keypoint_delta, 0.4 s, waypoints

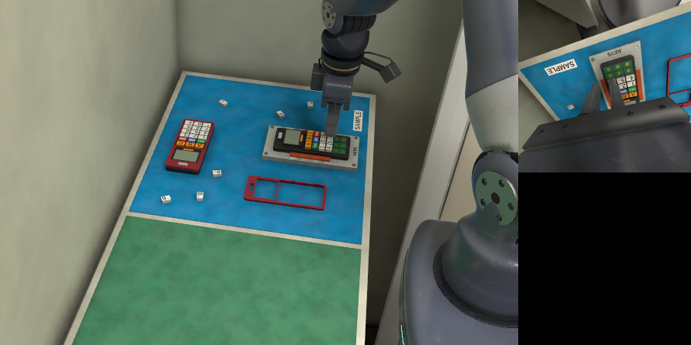R 162 734 962, 0 100 0, -15 0 -99, 19. Base. Camera 772, 3 66 75, 100 -5 0

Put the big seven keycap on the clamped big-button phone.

R457489521523500501481500500 B500500500
